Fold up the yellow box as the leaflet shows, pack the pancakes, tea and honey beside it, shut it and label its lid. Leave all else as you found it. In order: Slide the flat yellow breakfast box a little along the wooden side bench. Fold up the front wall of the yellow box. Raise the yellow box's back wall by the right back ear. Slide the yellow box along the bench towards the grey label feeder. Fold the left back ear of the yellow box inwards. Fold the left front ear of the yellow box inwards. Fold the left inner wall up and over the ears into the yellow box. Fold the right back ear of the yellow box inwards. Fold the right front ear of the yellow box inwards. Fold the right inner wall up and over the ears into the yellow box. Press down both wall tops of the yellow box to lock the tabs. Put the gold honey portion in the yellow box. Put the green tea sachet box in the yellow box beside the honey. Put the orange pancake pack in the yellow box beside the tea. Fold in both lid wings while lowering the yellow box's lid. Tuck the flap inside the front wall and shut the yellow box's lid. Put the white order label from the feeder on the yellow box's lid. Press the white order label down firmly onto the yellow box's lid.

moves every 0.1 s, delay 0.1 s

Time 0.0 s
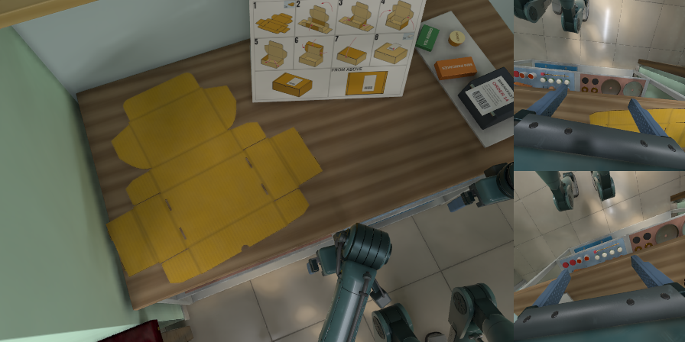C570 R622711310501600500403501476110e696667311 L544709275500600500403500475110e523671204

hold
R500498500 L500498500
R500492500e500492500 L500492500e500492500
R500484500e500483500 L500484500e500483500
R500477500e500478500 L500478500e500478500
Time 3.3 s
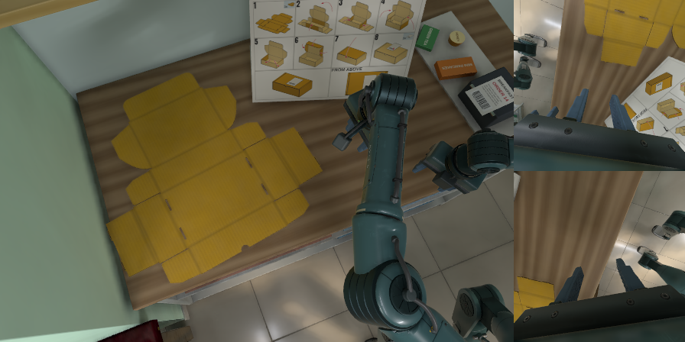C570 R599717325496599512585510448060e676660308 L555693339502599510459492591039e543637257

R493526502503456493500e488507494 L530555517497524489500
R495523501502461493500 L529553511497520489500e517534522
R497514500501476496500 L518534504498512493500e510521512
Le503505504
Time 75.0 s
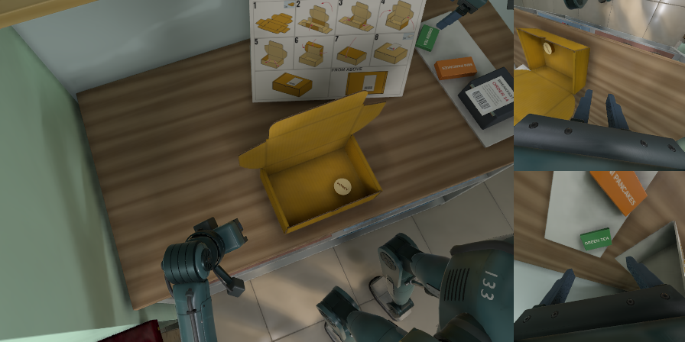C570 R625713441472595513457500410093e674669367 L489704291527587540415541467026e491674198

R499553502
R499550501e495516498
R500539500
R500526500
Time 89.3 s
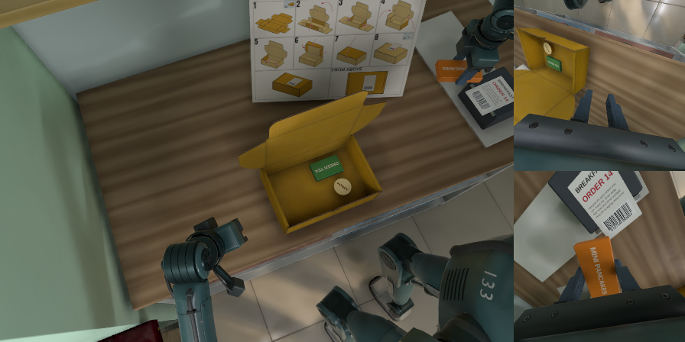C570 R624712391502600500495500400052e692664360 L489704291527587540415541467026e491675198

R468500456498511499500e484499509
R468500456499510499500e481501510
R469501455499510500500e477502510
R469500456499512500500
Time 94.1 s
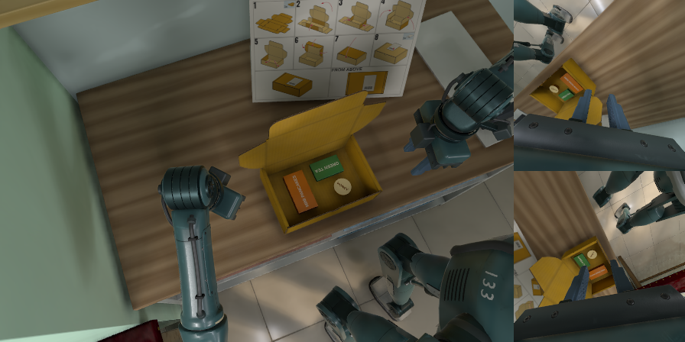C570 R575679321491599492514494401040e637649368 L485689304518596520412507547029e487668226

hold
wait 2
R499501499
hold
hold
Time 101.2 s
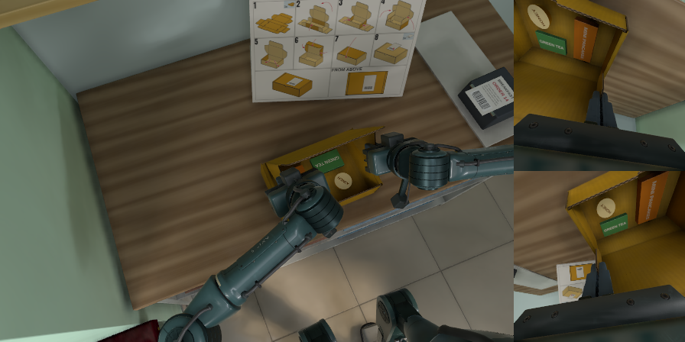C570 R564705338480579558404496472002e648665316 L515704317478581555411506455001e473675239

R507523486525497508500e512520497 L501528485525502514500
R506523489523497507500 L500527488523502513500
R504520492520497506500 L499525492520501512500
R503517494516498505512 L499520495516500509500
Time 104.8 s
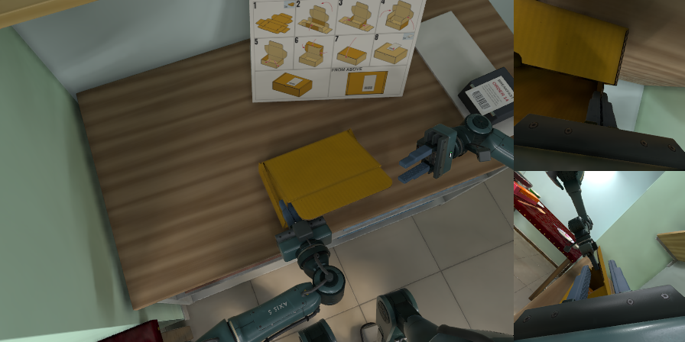C570 R578699321416489448481415549034e678697299 L517718310466537586408503462001e471692224

hold
hold
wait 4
R490501497502499501492e491506502
R480503493503498501480e484513501
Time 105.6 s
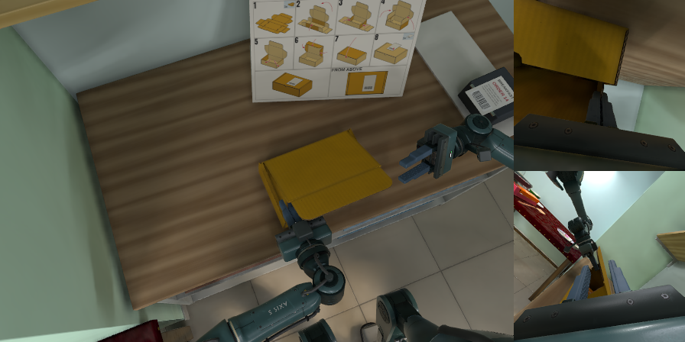C570 R578699321415489448481415549034e678697298 L517718310465537586408503462001e471692224

R480502492502499501500e485515499
R486500493501500500478e490512497
R492499495
hold
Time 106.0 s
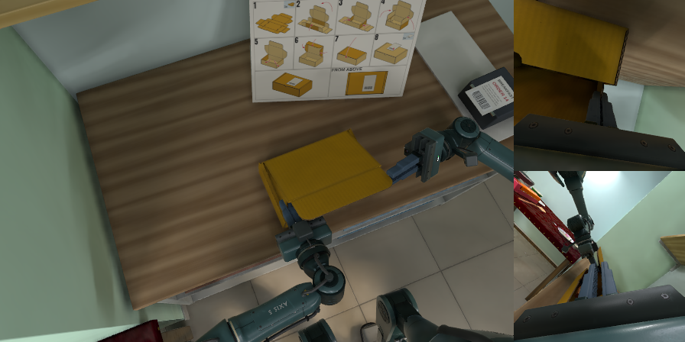C570 R570700318416490446481413546005e672703298 L517718310465537586408503462001e471692224

L501501500499500500500
L501501500499500500513
hold
hold
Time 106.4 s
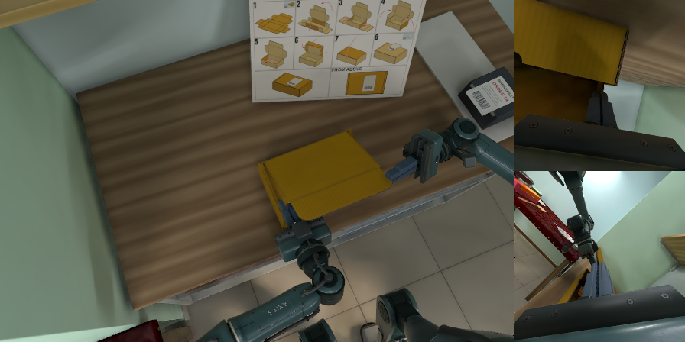C570 R570700318416490446481413546001e672703298 L517719309466537586408503462006e471692224

hold
L501498497500500500504
L508491481e498497499
L509485465500500500506e496495493
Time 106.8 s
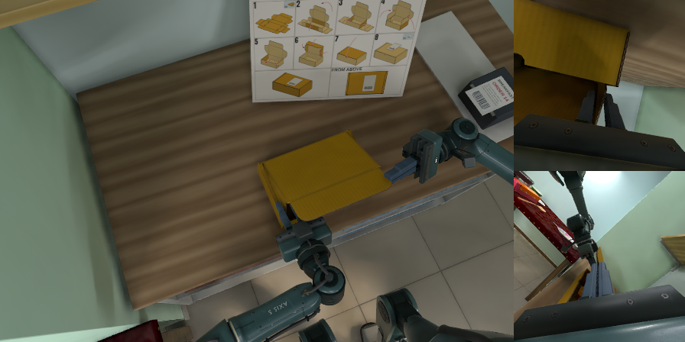C570 R570700318416490446481413546001e672703298 L517719309466538586408503462018e471692224

L485490467499500501500
L458497481496502505522
L451489502488508517500
L459476519479515528519
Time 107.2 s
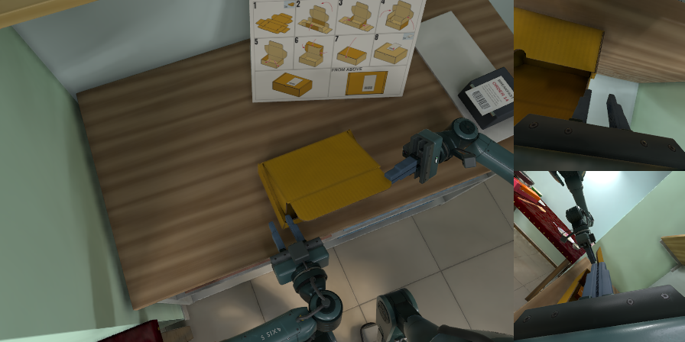C570 R570699318416490446481413546001e672703298 L511715297466539585407499463033e465686212

L467471528473520533500e492456501
L472470531472523534534
L483475536473526534500
L495482541473528533539
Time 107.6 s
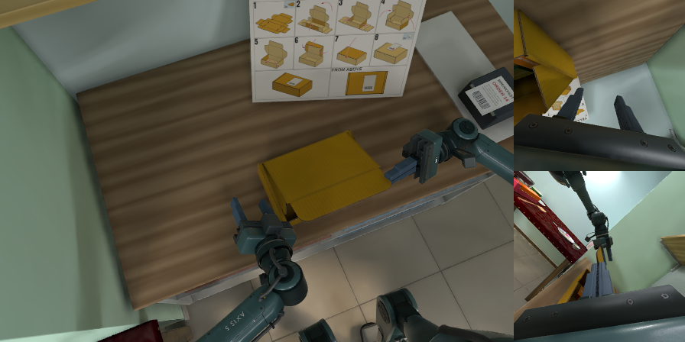C570 R570699318417490446481413546001e672703298 L495703307468553579414449499061e461668210

L508489545473529532500
L518494546474531530500
L527502542475533529500e527476553
L534509537476535528500
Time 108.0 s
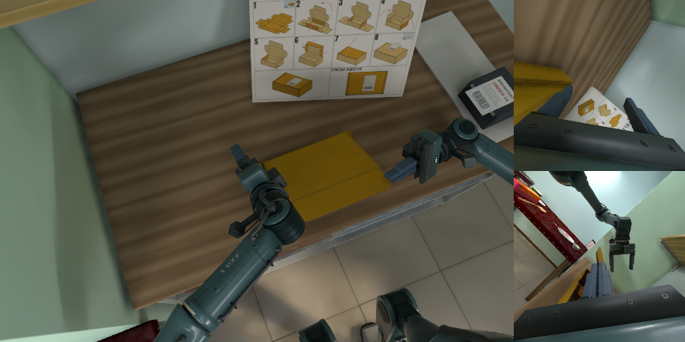C570 R570699318417490446481413546001e672703298 L497698327473568568457428554097e466658229

L541514532476537526500
R500501500502500501500 L545517528477538525500
R501503500512500505500e494510495 L546518527478539523500
R501506499524500510500e490518491 L546518527478540521500
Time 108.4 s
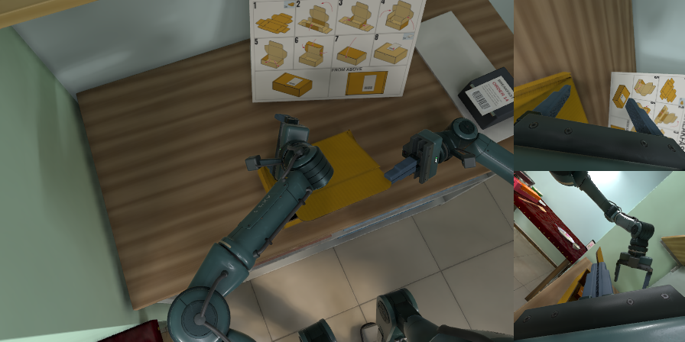C570 R570700318417490446481413545001e672703298 L514703341478580555522449583100e481651250

R500508499529501512500e491514494 L546518527479542519500
R500507500530501512500 L544520525481542517500
R500507502530500512500 L537529522485536514500
R499508503531500512500 L528538517491528511500
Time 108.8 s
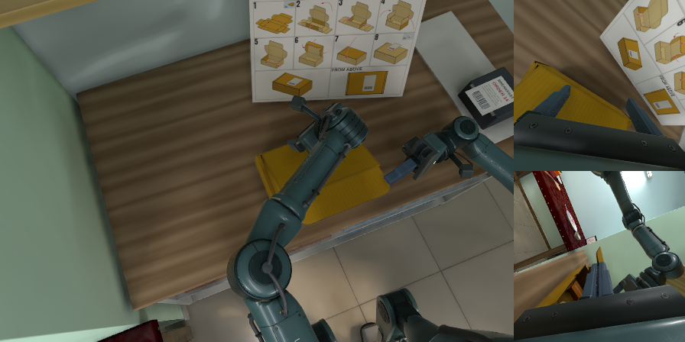C570 R570703317417498444497400508001e669708296 L534711353484590541578487561100e504652267

R498509502532499513500 L517539507498517507500
R497510503534499514500 L506531499503506504500
R497510504534500514500 L500517497
R497510506534500514500e499502498
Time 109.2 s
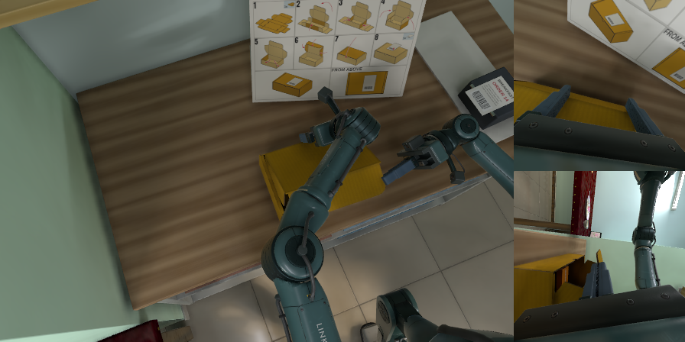C570 R569707319417509445515409463001e667710295 L542726357483590540593500538100e514661271

R497509508534500514500
R497508509532501513510
R498505507520501509508
R498503505508503503511
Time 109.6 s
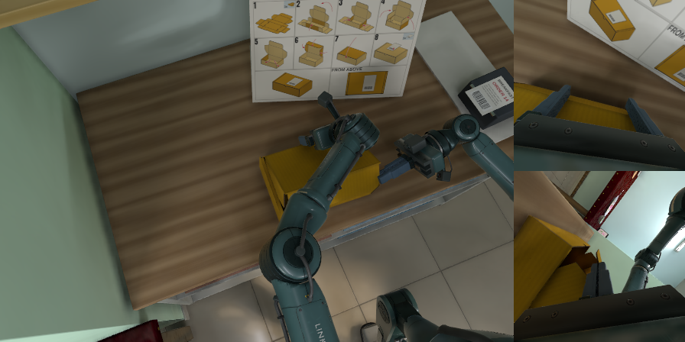C570 R568711322415518451531441425001e666711294 L542727357483590540593500538100e513662271

R498504504507514494500
R498503504511525487506
R499502503512529486500
R500501504513529486500e536475499
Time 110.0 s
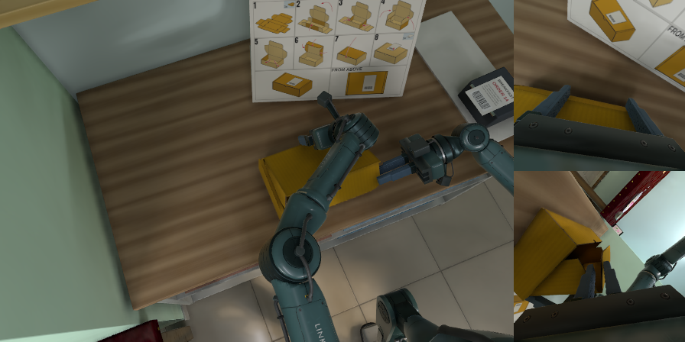C570 R567712323409530471513453413019e673710291 L542727357483590541593500538100e513662271

R501501503512527488505e529467506
R501500502512523491500
R501500503511521492500
R500501503511521492500
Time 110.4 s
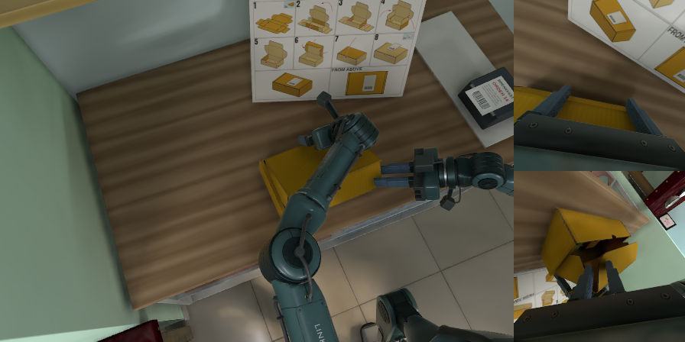C570 R567712324413547513471472409024e685700292 L542727357483590541592500539100e513662271

R500501503511520493500
R501501503511520494504
R501501503511520494500
R500502503511519494500
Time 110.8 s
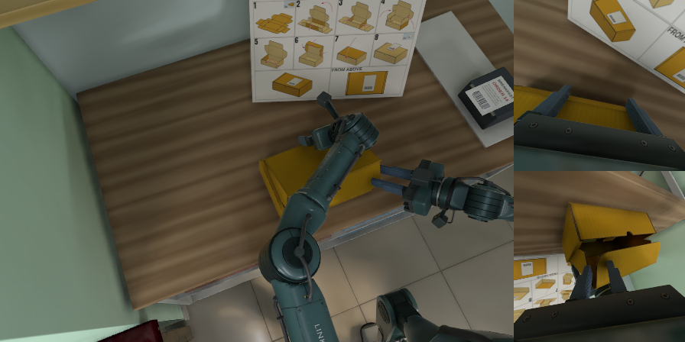C570 R568711324426550546444492418028e679708290 L542727357483590541592499539100e513662271

R500502504513519496500
R500502504514518498503 L500502499500501501500
R500502503514518498500e473519490 L500502499501501501500
R499503503514518498504
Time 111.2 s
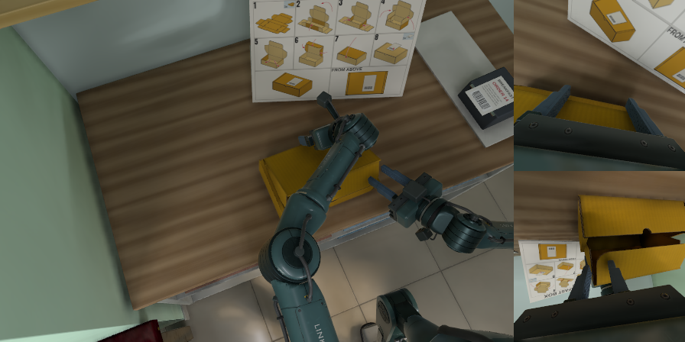C570 R568711325445541572424509436031e667718287 L542727357483590541592499538100e513662271

R499502503513520498500 L500502500501501501500
R499503503510520498500 L500501500502500501500
R499506503506513498500 L500501500504500503500
R500509503502505499500 L500500500506500503500
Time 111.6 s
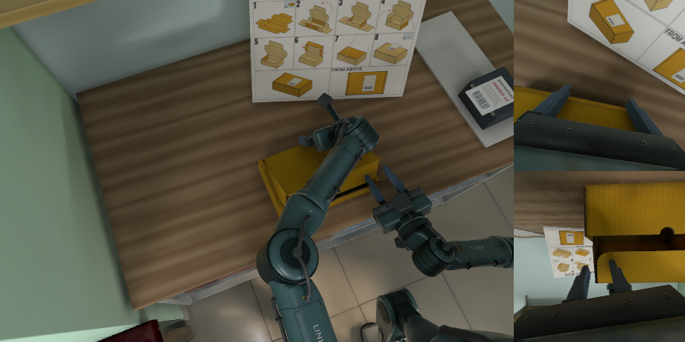C570 R567711326468527591410522462035e654725282 L542727357483588544592499538100e512661271

R500508502 L501500500504501502500e498494499
hold
hold
hold
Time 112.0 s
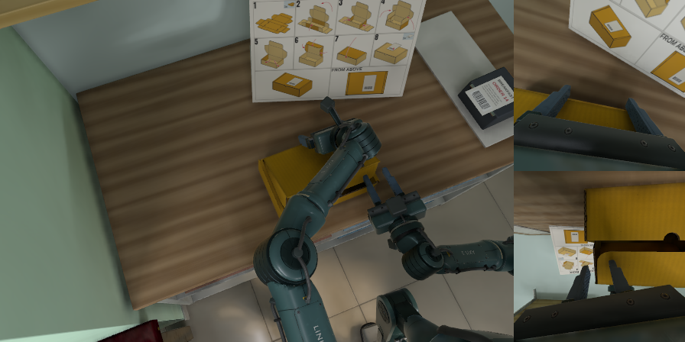C570 R567713326472524593409523466035e653726281 L542726357480585549592500538100e511660270

hold
R500503505
R499504506 L500501499501500501500
R500507504e500498502 L500500500506500503500
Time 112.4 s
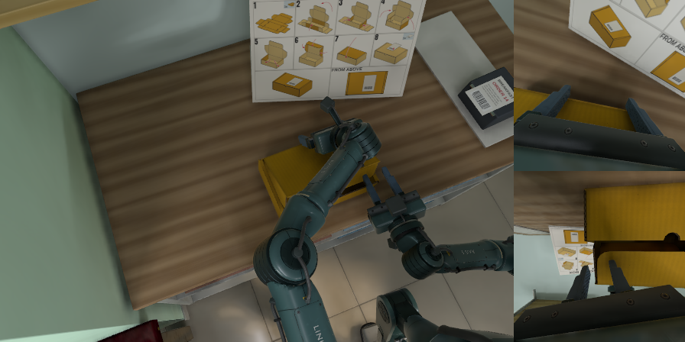C570 R567713326472525593409523466035e653726281 L542726357480585549592499538100e511660270

R501511500e503499499 L500499500512501505500
R502511497e503501497 L501499500514501506500
R502510496 L501500500514500506500
R503507494 L501501500513500505500
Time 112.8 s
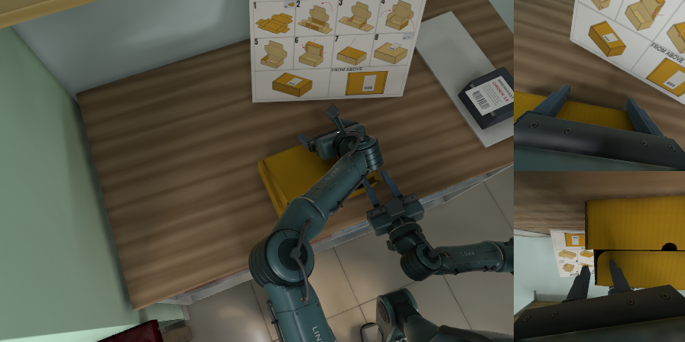C570 R568717325472525593409523466035e654726281 L542725357475575561592500538100e510658270

R503503492 L501501500512501505500
R503501493 L501502500511501505500
R502502493 L500501501510500504500
R504498489 L499500501509499504500
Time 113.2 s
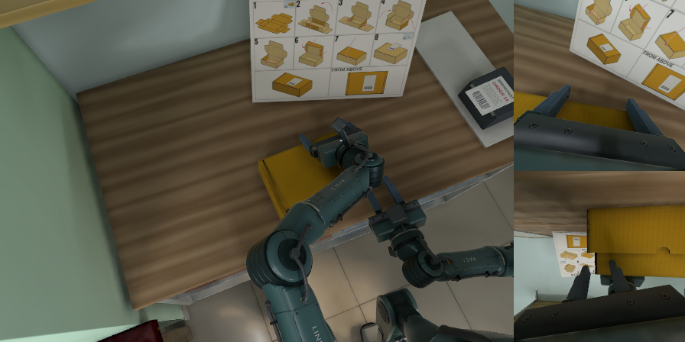C570 R569718322472525593409523466035e655727279 L542725357471563572593500538100e509658270

R507496485 L500499501509500504500
R519499494 L500498501511500505500
R531503508e535490501 L500498500512500505500
R536505517e542484504 L500499500510500504500
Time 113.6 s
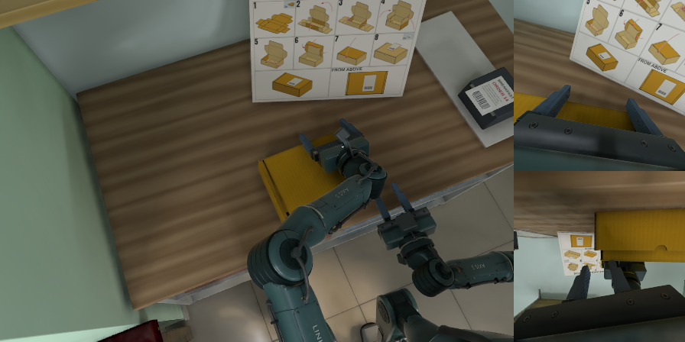C570 R575717319472525593409523467035e659728277 L542724357467551580592500538100e509660270

R533505518e540482503 L500499500508500503500
R520503512 L500499500506500503500
L500500500505500502500
L500500500504500501500
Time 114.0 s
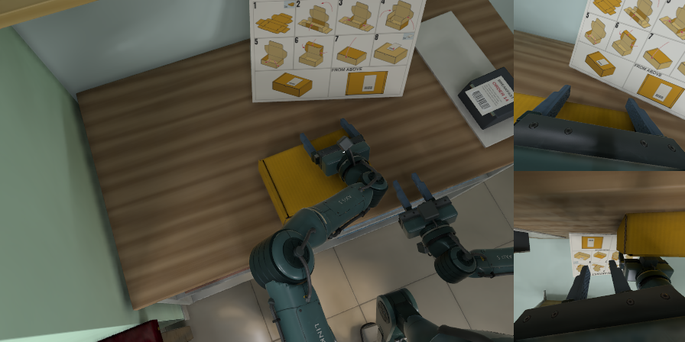C570 R586719325472525593409523466035e674721278 L542723357466542584593500538100e510662270

R500500500
hold
hold
hold
R521500515501502496500 L500490500
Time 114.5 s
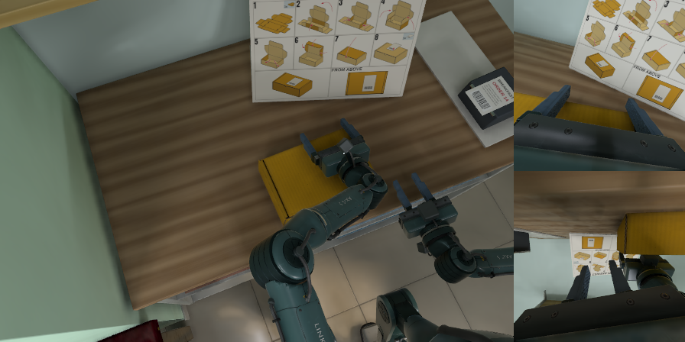C570 R586719325472525593409523467035e675721278 L542723357465540585593499538100e510663270

R542500530502505491500 L499479499499500500491
R547496535502509481500e523476512 L493467494495500495500
R542493535502514472500e503483518 L487466486489501488481
R537491534501516468500e492488520 L481477479483502482500
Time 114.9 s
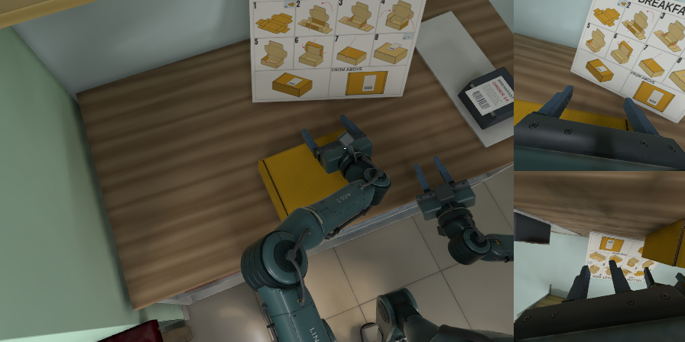C570 R602717337487527596412542477035e683714280 L540713355468546583593497538087e506656268

R536491532499516467500e489490520 L479491473478502478478
R536492531496516468500e488490520 L479497469475501477500
R536491530494516468500e488489519 L479497468475500477478
R535490530491516469500e488487520 L479496468474499478500
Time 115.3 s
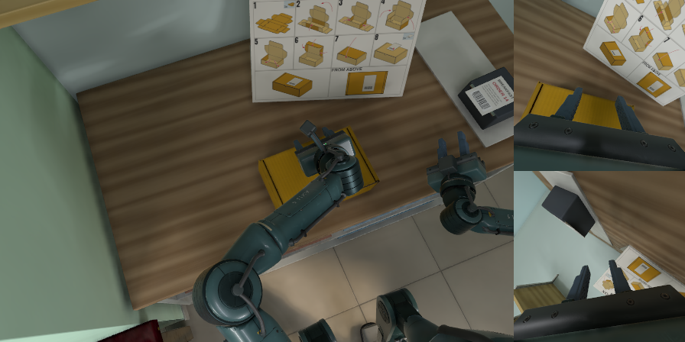C570 R618714352524526594439579493035e680709289 L531708343489577563589480540056e489646257

R535491530489516470500e487485520 L478495467473499479479
R535491529487516470500 L479495466472498480500
R532491526486516473500 L480495467473498482500
R519494516491510484500 L488496479482499488500
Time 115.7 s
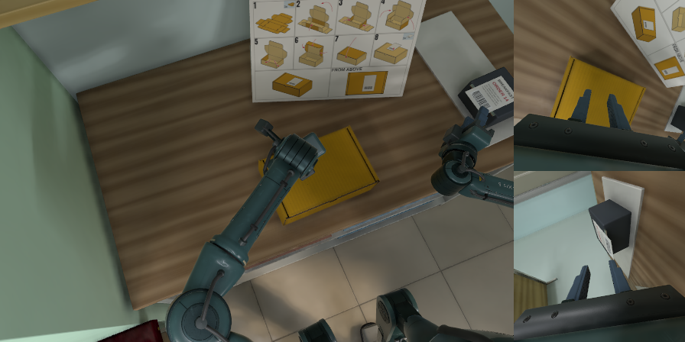C570 R633709365556522580478597488035e674703297 L523706329515594529581471552030e480646247

hold
R501500500
hold
R500500500500500500500
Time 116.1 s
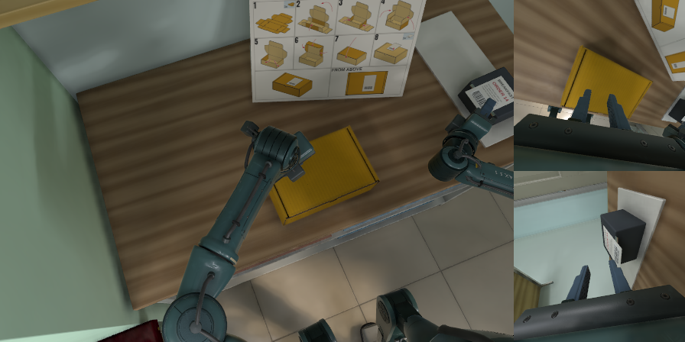C570 R637708367563521575487598484035e672700300 L521705326522596519578471555030e478648246

hold
hold
R499519497503499497500
R500535496506499495494
R505531507505499496500
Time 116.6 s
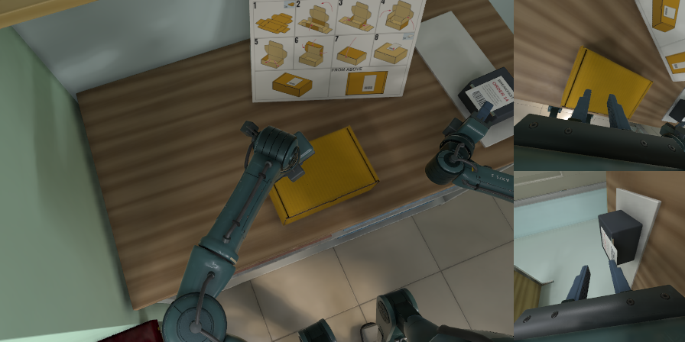C570 R636714366563517576490599487035e672702299 L521705326522596519578471555030e478648246

R509516520503499498490
R510507523
R509503520
R505501511
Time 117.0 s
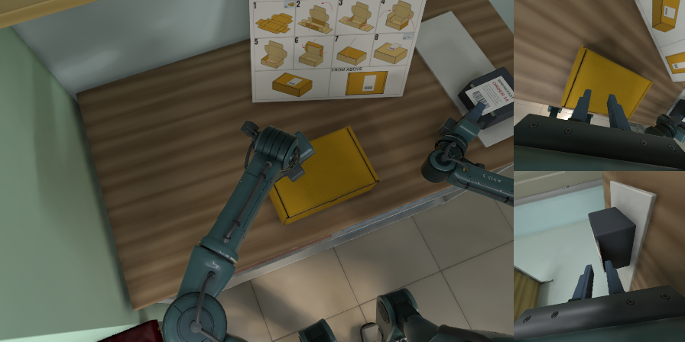C570 R640720374563512577492599491022e671704297 L521705326522596519578471555030e478648246

R502500503
R500500500
R500500500500500500478
hold
hold
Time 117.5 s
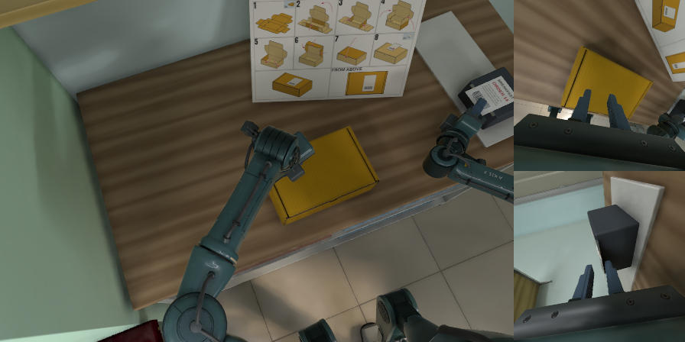C570 R641720376563512577492599491017e671704298 L521705326522596519578471555030e478648246

hold
hold
hold
hold
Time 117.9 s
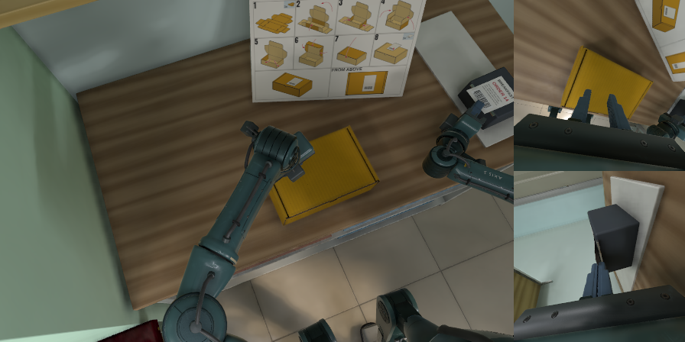C570 R641720376563511577492599492000e671704298 L521705326522596519578471555030e478648246

hold
hold
R500499500
R500494500
R500486500
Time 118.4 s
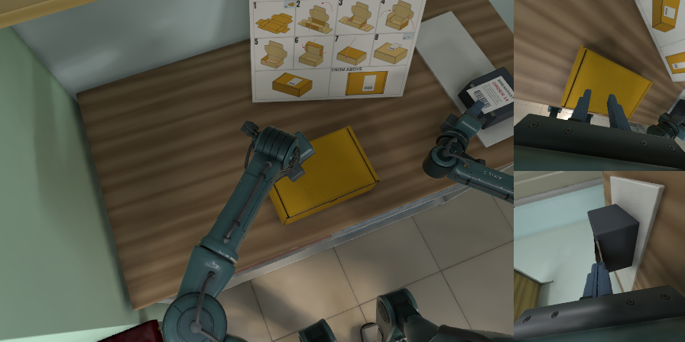C570 R641720376563511577492599492000e671704298 L521705326522596519578471555030e478648246

R499479499
R498472498498500500500e504488506
R496463494494500504500e505483508
R492456489489499508500
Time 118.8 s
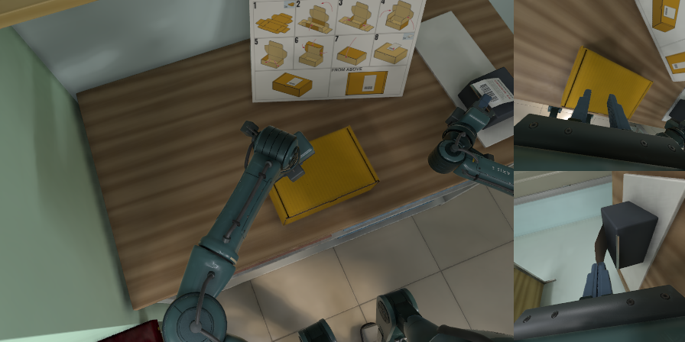C570 R640710375563514577491599489000e673701299 L521705326522596519578471555030e478648246

R479460483488493509500
R465472478490486508500
R455487476493480505500
R448498476495476504500
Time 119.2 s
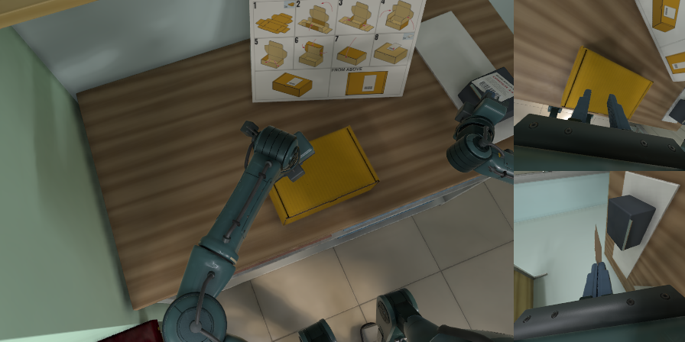C570 R629695367548534581483594471000e673695302 L521705326522596519578471555030e478648246

R445503475497475503500e495505500
R445504474498474503500e494505500
R445503474499474503500e493505500
R445503474499474503500 L500500500
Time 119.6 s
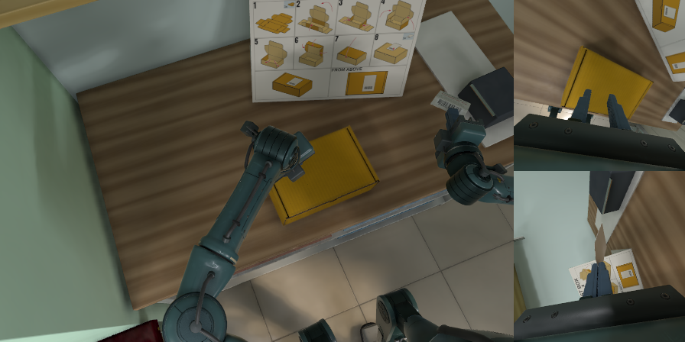C570 R605696356513539591492592462000e670697303 L521705326522596519578471555030e478648246

R445502473500474503500
R445502472501474503500
R445502472501474503500
R445502471502474503500
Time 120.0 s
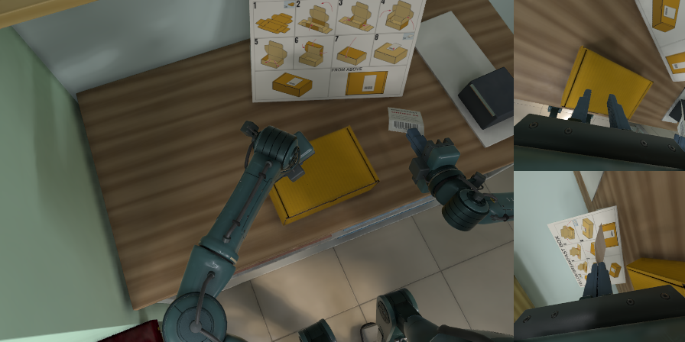C570 R582697343476538589503592461000e666700302 L521705326522596519578471555030e478648246

R445501471503474503500e490503502
R445501470504474504500e490501503
R446501470504474504500
R450500471504476504500
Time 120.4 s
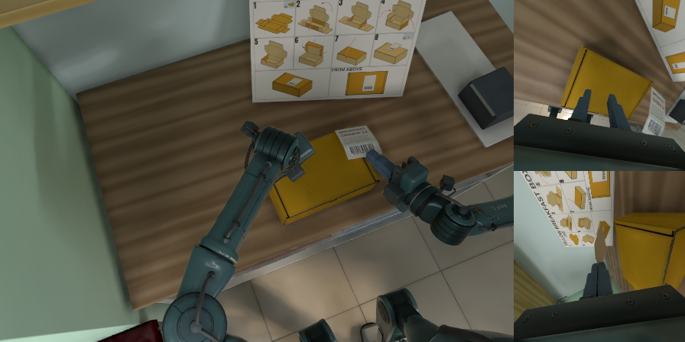C570 R558698330442533574512594468000e661702303 L521705326522596519578471555030e478648246

R469500482503485503500
hold
hold
hold
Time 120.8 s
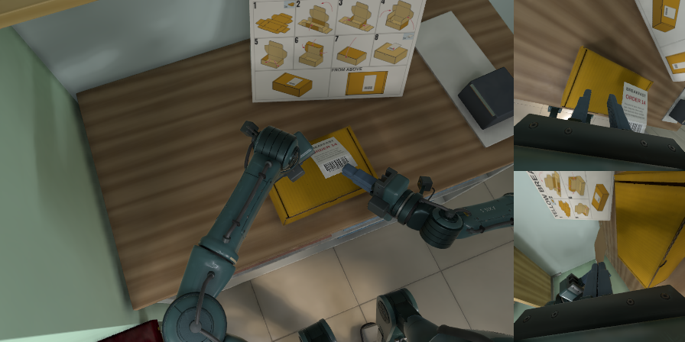C570 R547698323428528564515595474000e657703303 L521705326522596519578471555030e478648246

R500500501
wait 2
R503513503506500502500
R506526505511499505500
R505530503512499505500
